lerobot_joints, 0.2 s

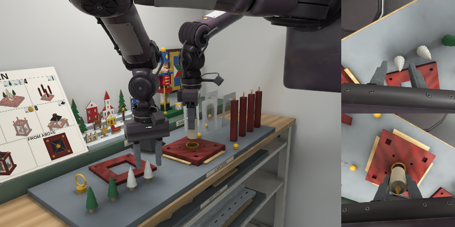R joints 102 8 -115 93 -66 10 144, 447 4 119, 0 0 -100, -51 86 0, 33. L joints 99 49 -123 110 -64 -3 118, 425 232 70, -1 0 -100, 50 87 0, 44. Torso joints 719. Base. Camera -83 719 391, 64 -73 -26, -76 -65 -3
{"right_j1.pos": 101.9, "right_j2.pos": 8.5, "right_j3.pos": -115.1, "right_j4.pos": 93.4, "right_j5.pos": -66.1, "right_j6.pos": 10.2, "right_j7.pos": 144.1, "right_grip.pos": 30, "left_j1.pos": 99.2, "left_j2.pos": 49.3, "left_j3.pos": -122.6, "left_j4.pos": 109.7, "left_j5.pos": -64.1, "left_j6.pos": -2.8, "left_j7.pos": 118.3, "left_grip.pos": 40, "t1.pos": 719.2, "forward.pos": 0.0, "left.pos": 0.0, "turn_left.pos": 0.0}

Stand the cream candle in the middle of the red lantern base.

{"right_j1.pos": 100.6, "right_j2.pos": 8.0, "right_j3.pos": -115.8, "right_j4.pos": 92.6, "right_j5.pos": -65.3, "right_j6.pos": 9.4, "right_j7.pos": 143.8, "right_grip.pos": 0, "left_j1.pos": 99.2, "left_j2.pos": 49.3, "left_j3.pos": -122.6, "left_j4.pos": 109.6, "left_j5.pos": -64.1, "left_j6.pos": -2.7, "left_j7.pos": 118.2, "left_grip.pos": 40, "t1.pos": 719.2, "forward.pos": 0.0, "left.pos": 0.0, "turn_left.pos": 0.0}
